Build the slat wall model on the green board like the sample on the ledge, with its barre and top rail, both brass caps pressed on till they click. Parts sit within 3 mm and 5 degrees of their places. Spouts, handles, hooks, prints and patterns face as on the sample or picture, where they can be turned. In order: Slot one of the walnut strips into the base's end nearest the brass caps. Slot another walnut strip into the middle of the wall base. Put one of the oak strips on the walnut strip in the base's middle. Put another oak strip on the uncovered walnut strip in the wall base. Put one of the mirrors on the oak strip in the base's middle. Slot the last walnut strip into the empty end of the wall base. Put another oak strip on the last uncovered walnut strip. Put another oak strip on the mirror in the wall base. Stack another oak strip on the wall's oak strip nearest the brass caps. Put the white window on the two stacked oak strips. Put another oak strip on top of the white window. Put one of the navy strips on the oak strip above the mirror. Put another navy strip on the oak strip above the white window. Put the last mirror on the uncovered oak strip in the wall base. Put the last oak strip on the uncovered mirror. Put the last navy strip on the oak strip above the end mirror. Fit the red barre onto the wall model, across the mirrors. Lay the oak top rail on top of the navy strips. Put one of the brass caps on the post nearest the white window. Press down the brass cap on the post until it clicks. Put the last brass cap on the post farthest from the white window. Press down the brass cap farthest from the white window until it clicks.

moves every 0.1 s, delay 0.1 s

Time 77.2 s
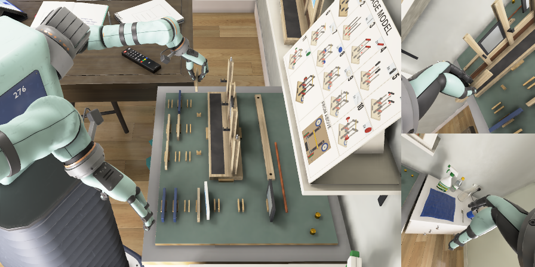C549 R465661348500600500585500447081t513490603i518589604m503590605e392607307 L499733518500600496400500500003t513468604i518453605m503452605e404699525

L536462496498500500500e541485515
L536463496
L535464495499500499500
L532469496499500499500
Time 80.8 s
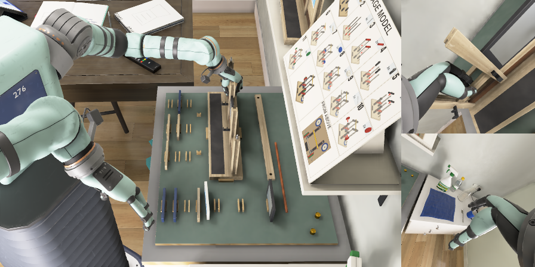C549 R465661348500600500585500447081t513490603i518589604m503590605e392607307 L524754514496600503400496497003t513469604i518454605m504453605e430704520

L499507499
hold
hold
L498498500
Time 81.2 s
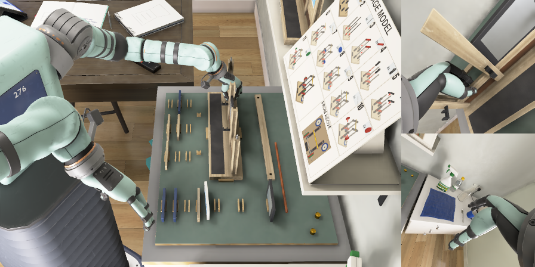C549 R465661348500600500585500447081t513490603i518589604m503590605e392607307 L524756514496600503400496497003t513469604i518454605m504453605e430705519

hold
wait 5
Lt502493498i499505499m500502499
L498499500t499500500i500501500m500501500
Lt500501500i500499500m500499500
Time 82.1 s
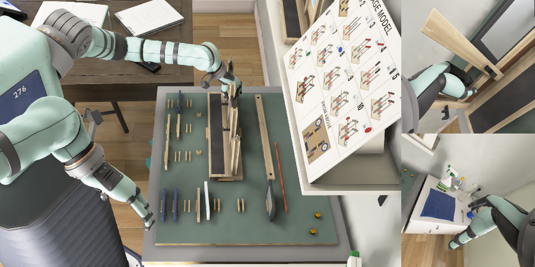C549 R465661348500600500585500447081t513490603i518589604m503590605e392607307 L524756514496600503400496497004t514470605i518453606m504453605e429705519

L499498500t500502500i500499499m500498500
L499496500t500502500i500498500m500498500
L499493500t500503500i500497500m500497500
L498486499t500507500i500492500m500493500
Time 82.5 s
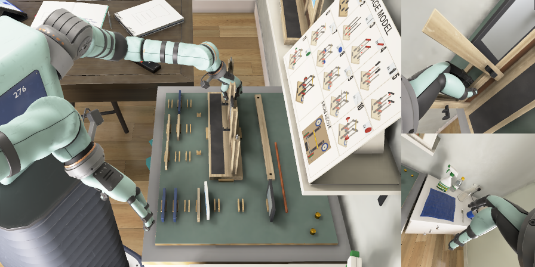C549 R465661348500600500585500447081t513490603i518589604m503590605e392607307 L524755514496600503400496497009t513472605i519451606m504450605e430704520

L496481499t500506500m500493500
L485482495e487498504
L472487491500501499500i499497500
L460497486499501499500m499499500
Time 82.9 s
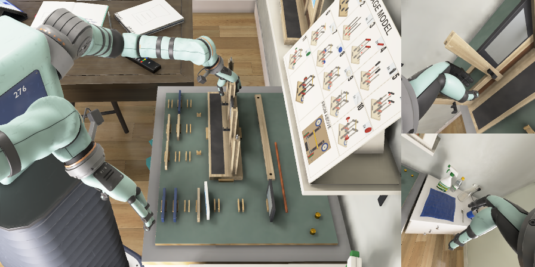C549 R465661348500600500585500447081t513490603i518589604m503590605e392607307 L518749512497600504400497498022t513478605i518444605m504444605e423703522

L454505482498501499500
L452509478
L453511474499501499500
L455512473499501499500
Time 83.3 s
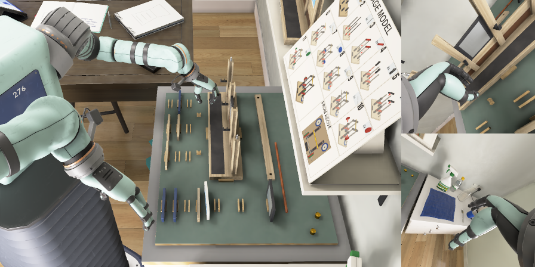C549 R465661348500600500585500447081t513490603i518589604m503590605e392607307 L498752503499600502400499499022t513478605i518443605m503443605e403706519

L457514472498501499500
L461514475
L468514480
L481509488499501500500
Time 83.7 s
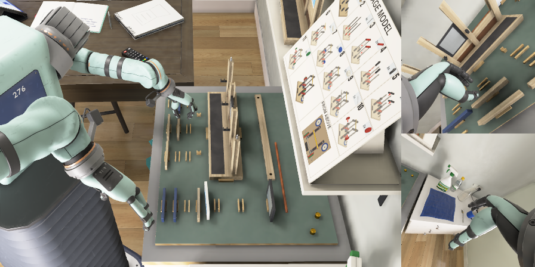C549 R465661348500600500585500447081t513490603i518589604m503590605e392607307 L481759492500600501400500500022t513478605i518443605m503443605e387707510

L492504495
hold
hold
hold
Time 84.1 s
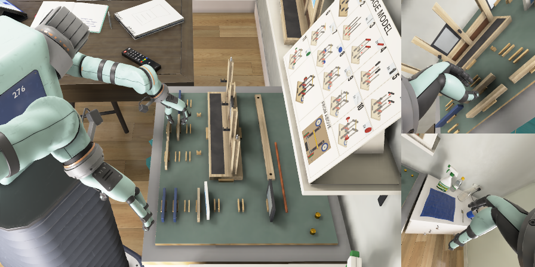C549 R465661348500600500585500447081t513490603i518589604m503590605e392607307 L479760491500600500400500501022t513478605i518443605m503443605e385707509

hold
L501506500t500496500i500503500m500503500
L502512500t500494500i500505500m500505500
L501512500i500505500m500505500
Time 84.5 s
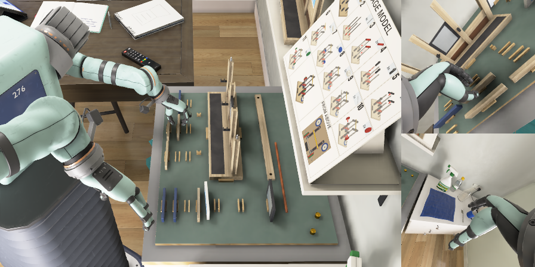C549 R465661348500600500585500447081t513490603i518589604m503590605e392607307 L480764491500600500400500501018t513475605i517445605m503445605e386708509

L500508499t500494500i500505500m500506500
L499504499t500495500i500505500m500506500
L498500500t499495500i500505500m500506500
Lt499494500i500506500m500506500
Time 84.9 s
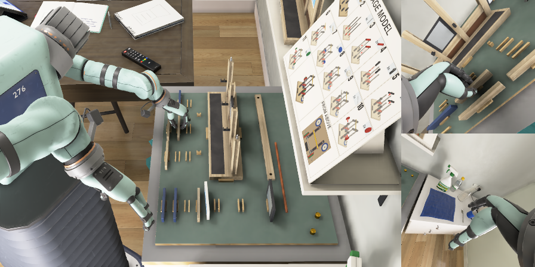C549 R465661348500600500585500447081t513490603i518589604m503590605e392607307 L480766491500600500400500501006t513470605i518451606m503452606e386709508

Lt500499500i500506500m500501500
Lt500495498i500503499m501502499
L499498500t501489496i500505497m501504497
L499491500t501484494i499508496m501506497
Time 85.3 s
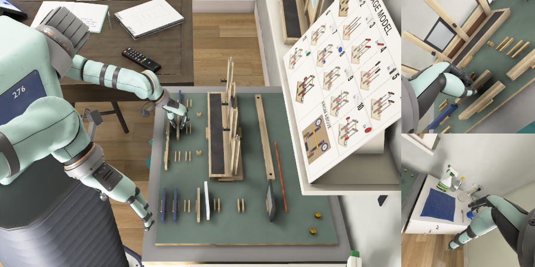C549 R465661348500600500585500447081t513490603i518589604m503590605e392607307 L480766491500600500400500501004t513469605i518453606m504453606e386709508

L501482499
L509473498501500500500t501485494i499509496
L519465498e519504507
L528460497501500500500e531506510
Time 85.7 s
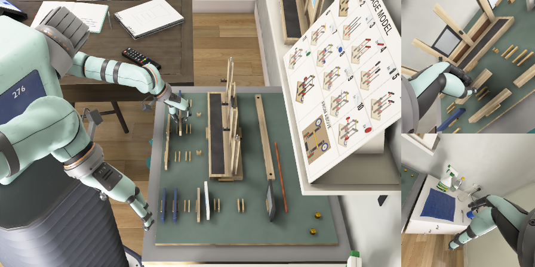C549 R465661348500600500585500447081t513490603i518589604m503590605e392607307 L484755491500600501400500501003t513468605i517453605m504453606e390709510

L534457496502499500500
L536456496
L535457496502500499500
L535457496
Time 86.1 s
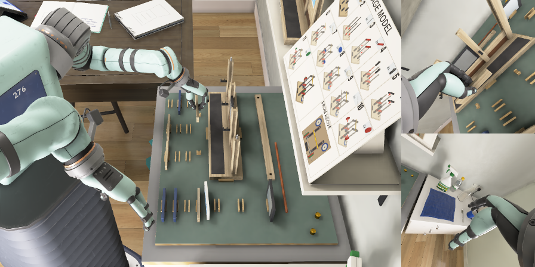C549 R465661348500600500585500447081t513490603i518589604m503590605e392607307 L499737489500600503400500500003t513468604i517453605m504453606e410710516

L535456496502500500500
L535457496502500500500
L534458495502500499500
L531462496
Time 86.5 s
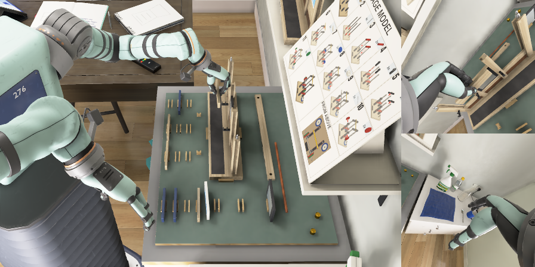C549 R465661348500600500585500447081t513490603i518589604m503590605e392607307 L515719487500600506400500500003t513468604i517453605m504453606e433703520

L527469497501500499500
L516481498
L506493499
L500498500500500500500
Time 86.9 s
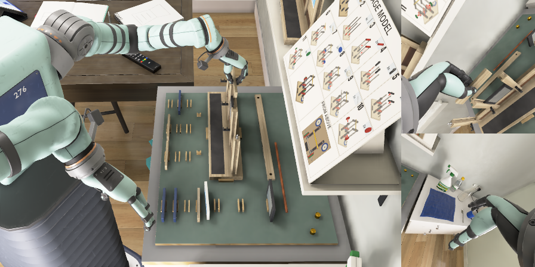C549 R465661348500600500585500447081t513490603i518589604m503590605e392607307 L524711486500600507400500500003t513468604i517453605m504453606e444698520

hold
hold
hold
hold
L499506498501501500500
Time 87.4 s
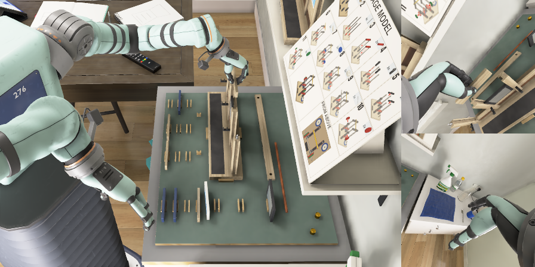C549 R465661348500600500585500447081t513490603i518589604m503590605e392607307 L524711487500600507400500500003t513468604i517453605m504453606e444698520

L498514498502503500500
L498517498502503500500
L498517498502503500500
L498513499e494509494
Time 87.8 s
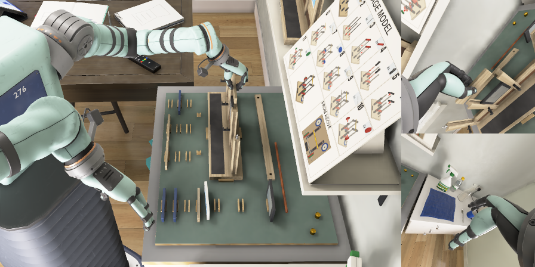C549 R465661348500600500585500447081t513490603i518589604m503590605e392607307 L524719486500600510400500504003t513468604i517453605m504453606e442701518

L498508499
L499505498
L499504498
L499504499499500499500
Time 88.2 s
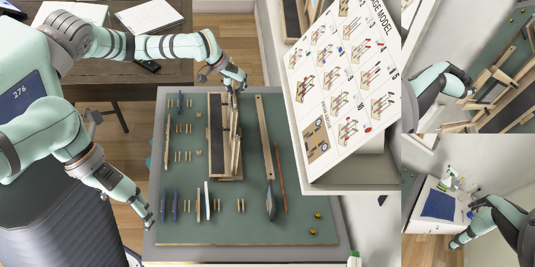C549 R465661348500600500585500447081t513490603i518589604m503590605e392607307 L524722485500599510400500505003t513468604i517453605m504453606e440704517

L498505500497500499500
L498505501496500500500
L499505502495500500500
L499503502
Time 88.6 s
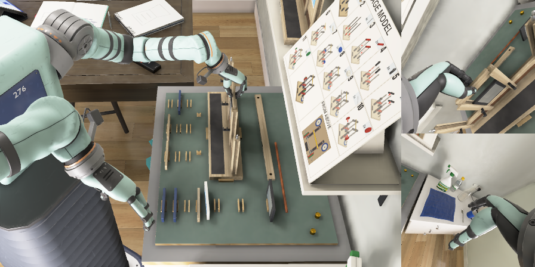C549 R465661348500600500585500447081t513490603i518589604m503590605e392607307 L524725486500600504400500505003t513468604i517453605m504453606e438705516

Lt502486495i500509497m500507497
hold
hold
L498502500
L498508499
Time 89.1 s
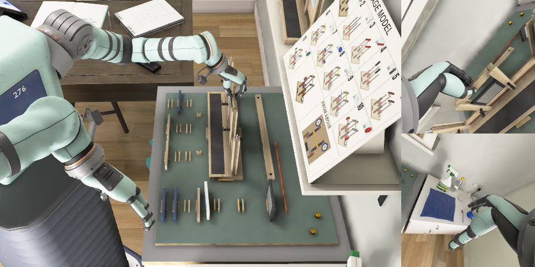C549 R465661348500600500585500447081t513490603i518589604m503590605e392607307 L524726486501600504400500505003t514468605i518453605m504453606e437706516

L499513500499500500500
L499515500
L499511500
L498505499
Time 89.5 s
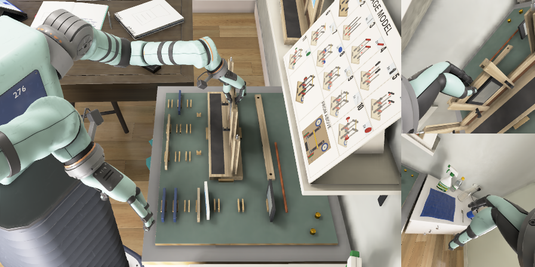C549 R465661348500600500585500447081t513490603i518589604m503590605e392607307 L524732486500600503400500505003t514468605i518453605m504453606e435708515

hold
hold
L499498500
hold
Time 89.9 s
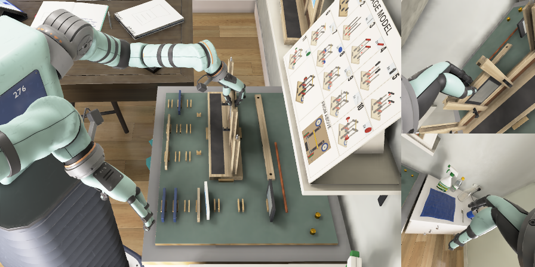C549 R465661348500600500585500447081t513490603i518589604m503590605e392607307 L524733486500600503400500505003t514468605i518453605m504453606e435708514

Lt500489497i499507498m500505498
Lt500496499i500502499m500502499
L499499500t500501500i500499500m500499500
Li500498500
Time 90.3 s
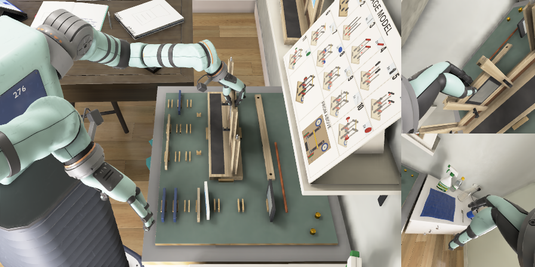C549 R465661348500600500585500447081t513490603i518589604m503590605e392607307 L524733486500600503400500505004t514469605i518453606m504453606e435708514

Lt500502500i500498500m500498500
L498497499t500502500i500498500m500497500
L498494499t500505500i500495500m500493500
L499486500t500507500i500493500m500492500
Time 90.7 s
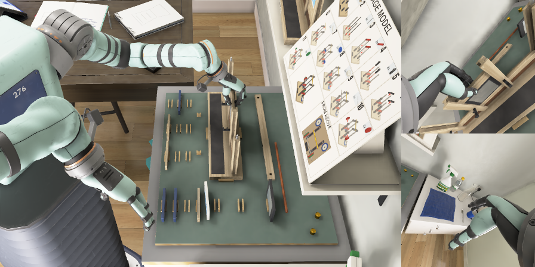C549 R465661348500600500585500447081t513490603i518589604m503590605e392607307 L524733486500600503400500505010t513472605i518449606m504449606e435708515

L497480499
L488482495t499504500
L477488491500499500500
L467501486
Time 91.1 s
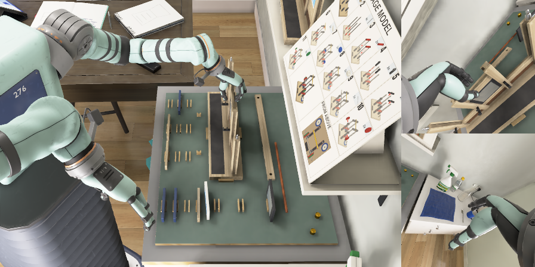C549 R465661348500600500585500447081t513490603i518589604m503590605e392607307 L519726484501600503400501504022t513478605i518444606m504443606e433706517

L461513483499499500500e468514494
L460521482499499500500
L461524482499498500500
L462526482
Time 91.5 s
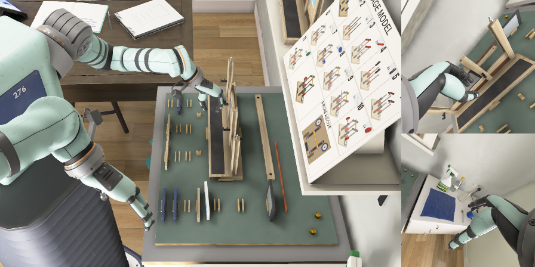C549 R465661348500600500585500447081t513490603i518589604m503590605e392607307 L504734477501600502400501503022t513478605i518444606m504443606e422711515

L462526482499499501500
L462526482499499501500
L462526483
L462526483500499500500
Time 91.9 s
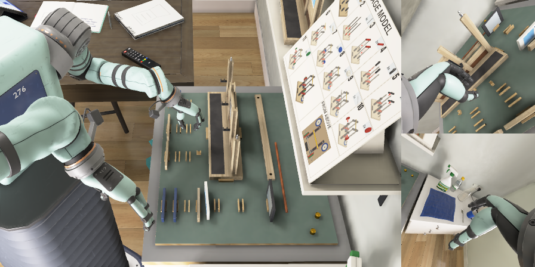C549 R465661348500600500585500447081t513490603i518589604m503590605e392607307 L486747469501600501400500500022t513478605i518444606m504443606e400715507

L463526483500498500500
L468525485
L474522489499500501500
L484514494
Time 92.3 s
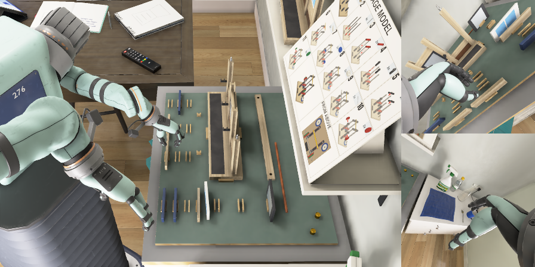C549 R465661347500600500585500447081t513490603i518589604m503590605e392607307 L472759462500600500400500499022t513478605i518444606m504443606e385713501

L494506497
hold
hold
hold
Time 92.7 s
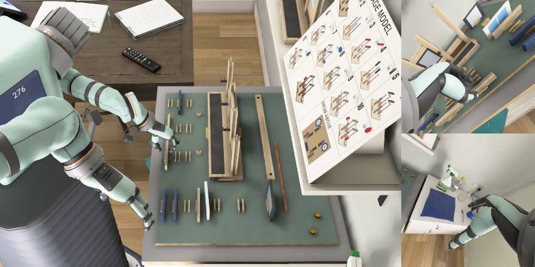C549 R465661348500600500585500447081t513490603i518589604m503590605e392607307 L470761462500600500400500499022t513478605i518444606m504443606e384713501

hold
hold
hold
L500499501
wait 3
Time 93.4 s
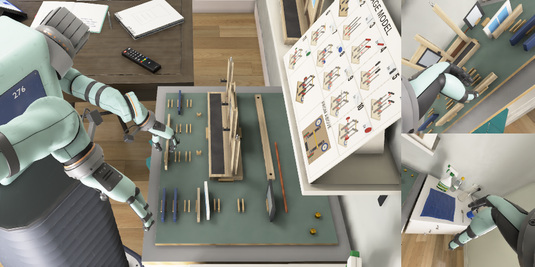C549 R465661348500600500585500447081t513490603i518589604m503590605e392607307 L471761462500600500400500499022t513478605i518444606m504443606e384713501

L500506499t500492500i500506500m500506500e503500502
L500512498500501500500
L500512498t500492499i500506499m500506499
L500509499t500493499i500507499m500507499
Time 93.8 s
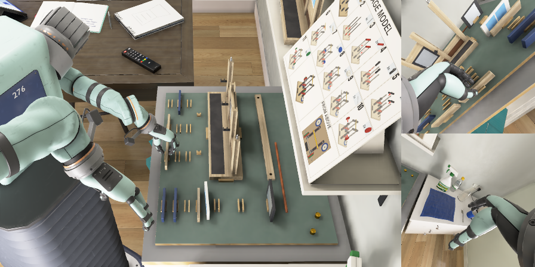C549 R465661348500600500585500447081t513490603i518589604m503590605e392607307 L471765461500600500400500500010t513471605i518449606m504449606e385713501

Lt500494500i500506500
Lt500496500m500505500
L499499500t500497498i499501499m500500499
Lt501492496i499504497m500502498
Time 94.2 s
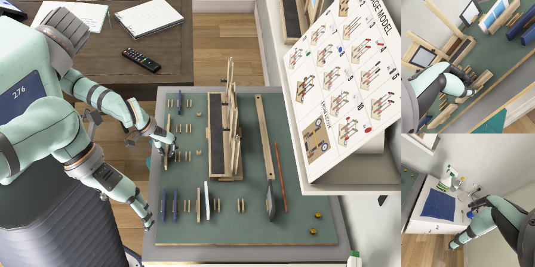C549 R465661348500600500585500447081t513490603i518589604m503590605e392607307 L471766461500600500400500500005t513469605i518452606m504452606e386713501

Lt502487494i499507496m500503497
L499498500m500504498
L499491500
L501482500t501489496
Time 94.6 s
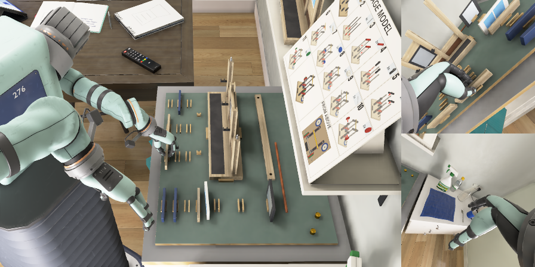C549 R465661348500600500585500447081t513490603i518589604m503590605e392607307 L471765461500600500400500500003t513468604i518452605m504452605e385713501

L510475500
L521470499501500500500
L530467498502500500500
L535465498e541518493
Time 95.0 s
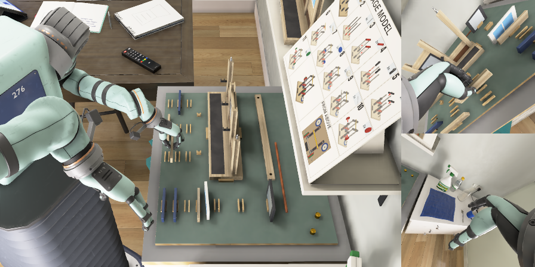C549 R465661348500600500585500447081t513490603i518589604m503590605e392607307 L479753461500600501400500500003t513468604i518452605m503452605e394718500

L537464498502500499500
L537463498
L536462498502500500500
L535462498
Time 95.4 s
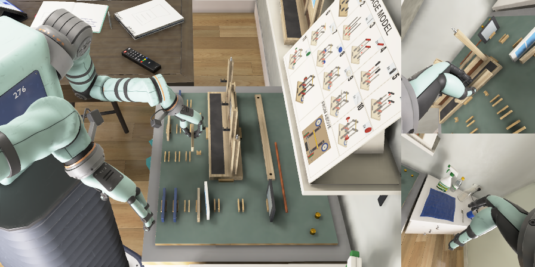C549 R465661348500600500585500447081t513490603i518589604m503590605e392607307 L496737460500600503400500500003t513468604i518452605m503452605e415724493

L535462498502500500500
L534463498e554498482
L534462498502500499500
L534463499502500499500
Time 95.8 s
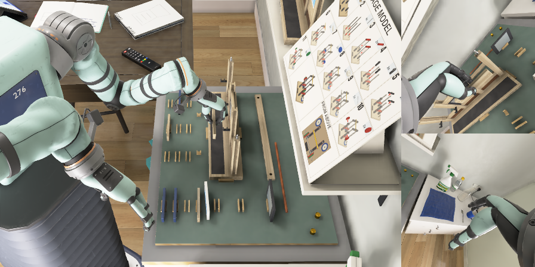C549 R465661348500600500585500447081t513490603i518589604m503590605e392607307 L512721459500600506400500500003t513468604i518452605m503452605e439724484

L531468499
L526475498
L516485499501500499500
L506494500
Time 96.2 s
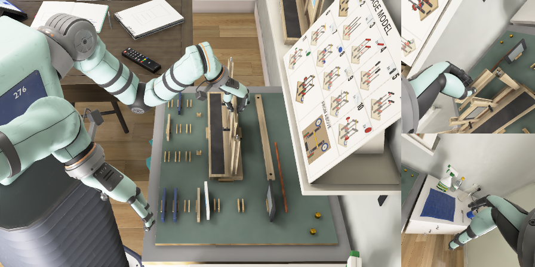C549 R465661348500600500585500447081t513490603i518589604m503590605e392607307 L524711458500600507400500500003t513468604i518452605m503452605e454719478

L500498500
hold
hold
hold
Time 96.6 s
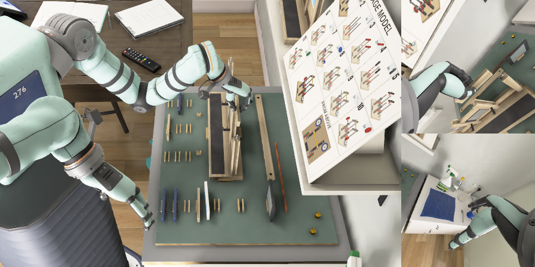C549 R465661348500600500585500447081t513490603i518589604m503590605e392607307 L524711458500600507400500500003t513468604i518452605m503452605e454719478

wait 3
L498498500
hold
hold
L498506499500500499500
L497515498500501498500
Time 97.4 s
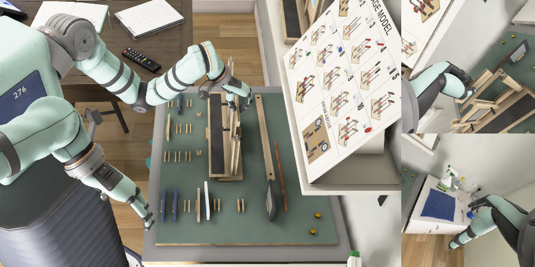C549 R465661348500600500585500447081t513490603i518589604m503590605e392607307 L524712458501600507400501500003t513468604i518452605m503452605e453720479

L497517499500501497500
L497516499500501497500
L498513499
L499508500
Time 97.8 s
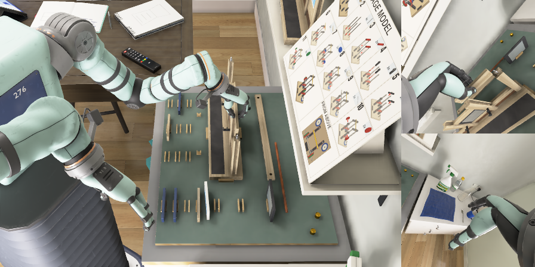C549 R465661348500600500585500447081t513490603i518589604m503590605e392607307 L523720458504600507400504502003t513468604i518452605m503452605e447721485

L499505499t500490496i500508497
L499504497
L499504498499500500500
L498505501497500500500
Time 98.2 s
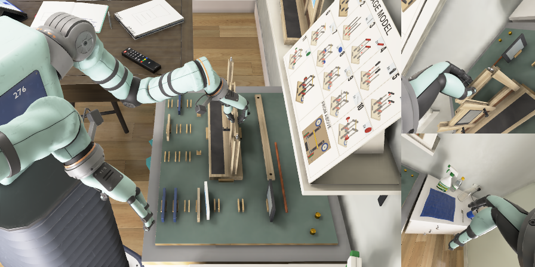C549 R465661348500600500585500447081t513490603i518589604m503590605e392607307 L524723457504600507400504502003t512468604i518452605m503452605e446721486

L498506502495500499500
L498505502495500499500
L499502501497500500500
hold
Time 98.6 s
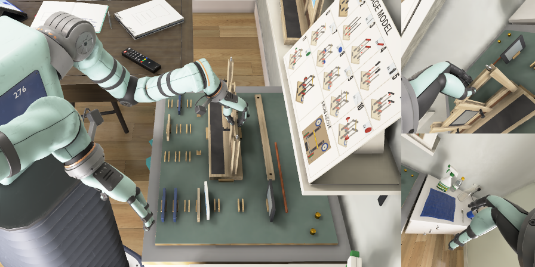C549 R465661348500600500585500447081t513490603i518589604m503590605e392607307 L523726458505600501400505501003t512468603i518452605m503452605e443722488

hold
hold
L498508500
L498520500501500500500
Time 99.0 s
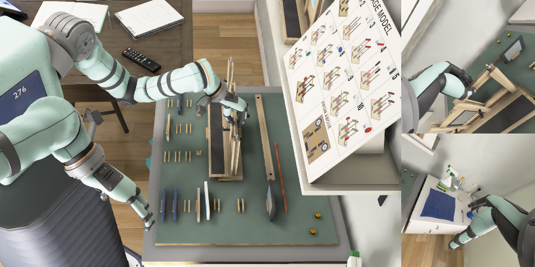C549 R465661348500600500585500447081t513490603i518589604m503590605e392607307 L523728458504600500400504501003t512468603i518452605m503452605e442722488

L498532499
L499540499501500500500
L499540500502500500500
L498535500e490500506
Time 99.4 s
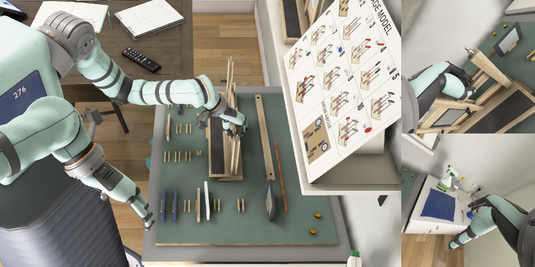C549 R465661348500600500585500447081t513490603i518589604m503590605e392607307 L524744457504600503400504501003t512468603i518452605m503452605e436723490

L498521499
L499508499
hold
hold
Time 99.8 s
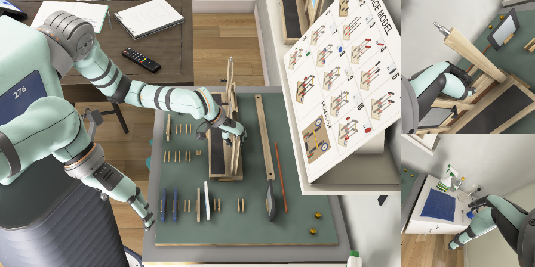C549 R465661348500600500585500447081t513490603i518589604m503590605e392607307 L523751457504600503400504501003t512468603i518452605m503452605e435723491

L498498500
hold
Lt501492498i499506498m500503499
L499499500t500497499i500502499m500501499
Lt500501500i500499500m500499500
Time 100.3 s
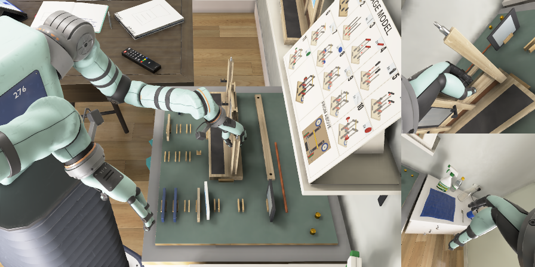C549 R465661348500600500585500447081t513490603i518589604m503590605e392607307 L523751457504600503400504501004t512468604i518452605m503452605e435723491

Lt500501500
Lt500502500i500498500m500498500
L499497500t500502500i500498500m500497500
L499494500t500506500i500494500m500494500
L499486500t500507500i500494500m500494500
